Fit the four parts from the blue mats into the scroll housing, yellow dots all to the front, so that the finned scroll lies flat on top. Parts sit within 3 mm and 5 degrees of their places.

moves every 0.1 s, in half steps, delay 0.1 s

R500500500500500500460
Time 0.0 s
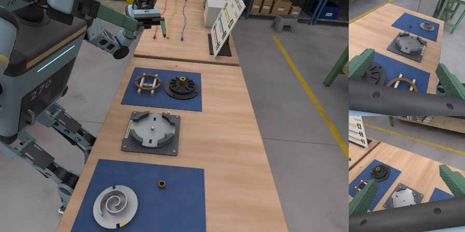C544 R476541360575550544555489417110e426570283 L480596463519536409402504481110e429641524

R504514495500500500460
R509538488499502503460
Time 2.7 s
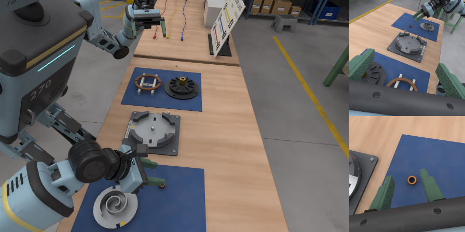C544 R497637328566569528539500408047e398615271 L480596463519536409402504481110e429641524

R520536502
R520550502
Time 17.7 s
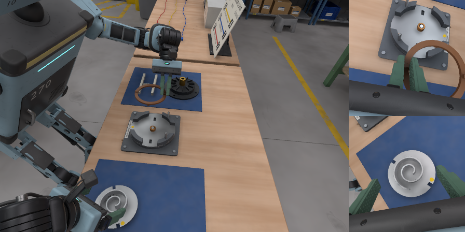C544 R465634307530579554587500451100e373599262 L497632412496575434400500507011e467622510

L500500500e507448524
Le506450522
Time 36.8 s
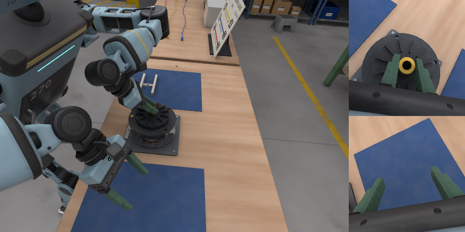C544 R485622309559578481470500405082e397568267 L490625384562575521532500405026e486574443

L500524500e497484495
L499524498e494482490
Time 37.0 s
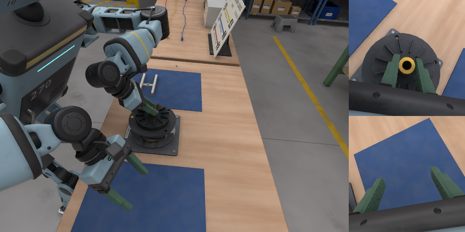C544 R485622309559578481470500405082e397568267 L490627384562575521531500405026e486574443

L499526498e493482488
R500500500 L500524500e493480488
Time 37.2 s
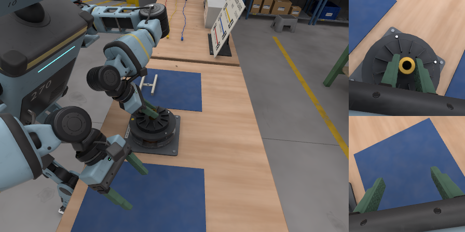C544 R485622309559578481470500405082e397568267 L490630384563575521531500405026e485572442

L498516501e495484496
Re501498502
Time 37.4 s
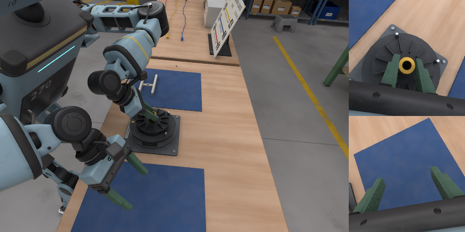C544 R485622309559578481470500405082e397568267 L490634384563575521531501405026e484571441

hold
hold
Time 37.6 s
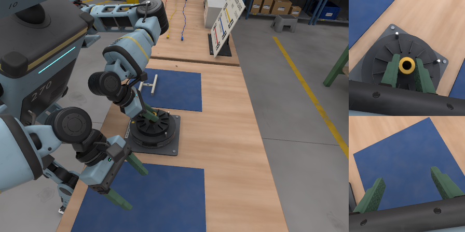C544 R485622309559579481470500405082e397568267 L490634384563575521531500405026e484569440

L500504500498500501511
hold
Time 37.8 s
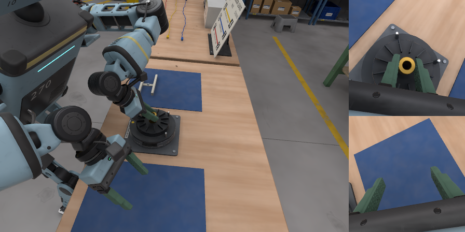C544 R485622309559578481470500405082e397567267 L490634384563575521531500405026e484569440

hold
hold
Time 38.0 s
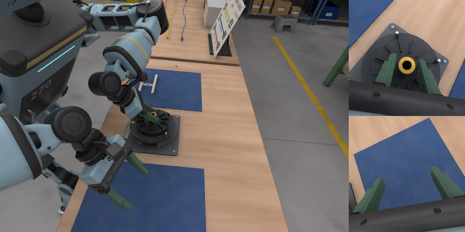C544 R485622309559578481470500405082e397567267 L490634384562575521531500405037e484569441

L500496500
L500476500e493470500
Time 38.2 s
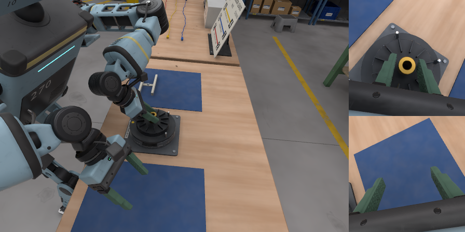C544 R485622309559578481470500405082e397567267 L490634384562575520531500405037e484569441

L497452499e480430498
L484430496e473420493
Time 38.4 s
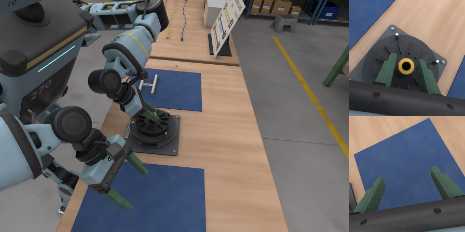C544 R485622309559578481470500405082e397567267 L490631384563575520531500405037e484567441

L466422490e473436490
L450424483e465436481
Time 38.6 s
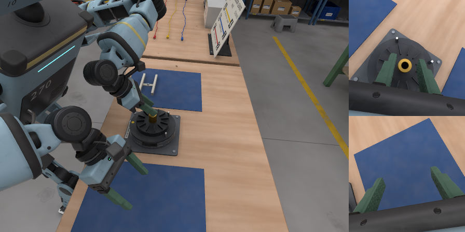C544 R485622309559578481470500405082e397567267 L488623383563575520531500405037e481558440

L442432481e457432475
L450446483e463450478
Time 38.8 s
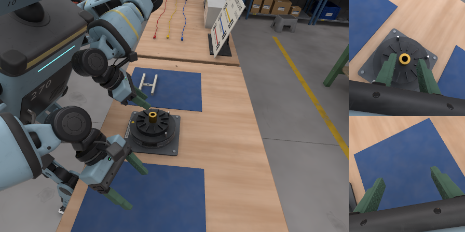C544 R485622309559578481470500405082e397567267 L482615382563575520531500405037e477551439

L465462488
L483482494
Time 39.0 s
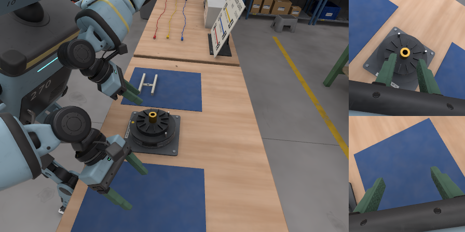C544 R485622309559578481470500405082e397567267 L477610380563575520531500405037e473545436

hold
L500500500
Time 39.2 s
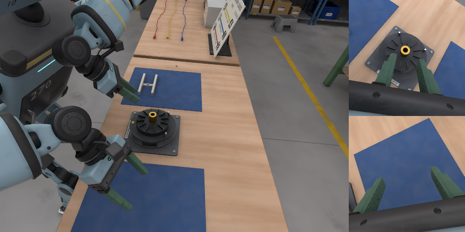C544 R485622309559578481470500405082e397567267 L476608379562575520531500405037e472544435

hold
hold
